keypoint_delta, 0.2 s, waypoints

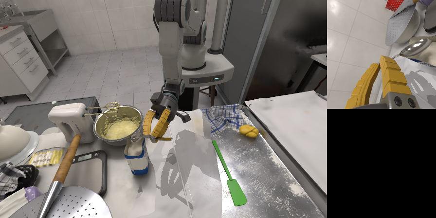R -63 387 302, -35 11 -93, -55 78 30, 5. Camera 600, -4 67 74, 100 6 0

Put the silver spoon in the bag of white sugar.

R495490498492497502502492497
